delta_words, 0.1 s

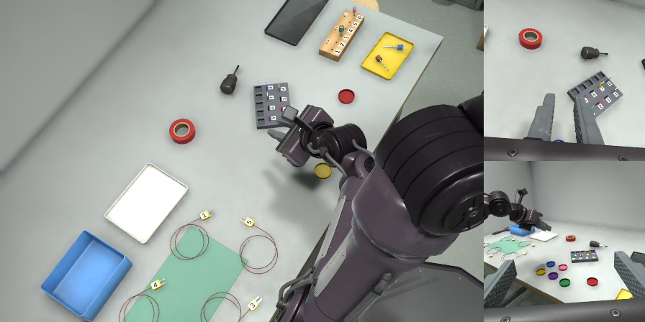R 424 865 676, -100 7 -4, -4 -1 100, 110. L -28 963 573, -55 61 57, 61 -17 77, 21. Camera 1125, -10 88 46, 99 11 0

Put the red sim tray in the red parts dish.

R right 0 tipaway 0 L right 2 down 11 away 26 tipnear 3 ccw 7 tipright 4
